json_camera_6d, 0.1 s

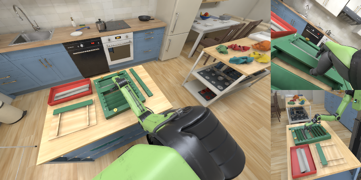R -178 -47 817, -16 40 90, -44 -85 30, 33, tips 15 14 124, 14 79 126, 7 44 69, -10 40 62. Base. Head -35 52. Camera 675, 0 -62 -79
{"arm": {"position": [-0.178, -0.047, 0.817], "rotation": [-0.882, 0.355, -0.311, -0.445, -0.845, 0.296], "gripper": 0.033, "thumb": [0.015, 0.014, 0.124], "index": [0.014, 0.079, 0.126], "middle": [0.007, 0.044, 0.069], "ring": [-0.010, 0.040, 0.062]}, "base": [0.000, 0.000, 0.000], "head": [-0.609, 0.906]}

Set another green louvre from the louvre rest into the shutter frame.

{"arm": {"position": [-0.180, -0.049, 0.817], "rotation": [-0.883, 0.362, -0.300, -0.459, -0.798, 0.390], "gripper": 0.033, "thumb": [0.015, 0.015, 0.125], "index": [0.014, 0.079, 0.126], "middle": [0.007, 0.044, 0.073], "ring": [-0.010, 0.040, 0.066]}, "base": [0.000, 0.000, 0.001], "head": [-0.608, 0.906]}
